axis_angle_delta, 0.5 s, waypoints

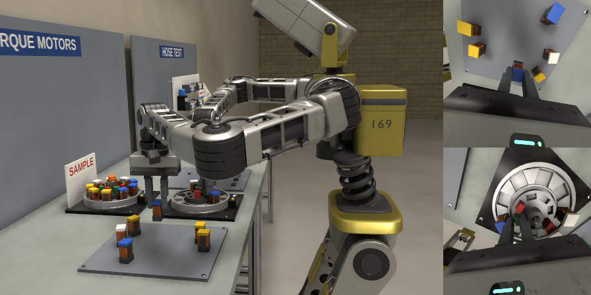R 386 -11 54, -1 0 -100, 73 -68 0, 15. L 451 223 94, 0 0 -100, 99 10 0, 22. Base. Camera 116 1102 422, 19 -96 -21, -98 -19 -2

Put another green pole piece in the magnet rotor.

right position: 0.2 -2.1 7.0; rotation: 0.01 -0.03 -1.00 5.4; gripper: 2.1
left position: -2.4 -8.2 1.3; rotation: 0.00 0.00 1.00 9.3; gripper: 0.0
base: 0.0 0.0 0.0
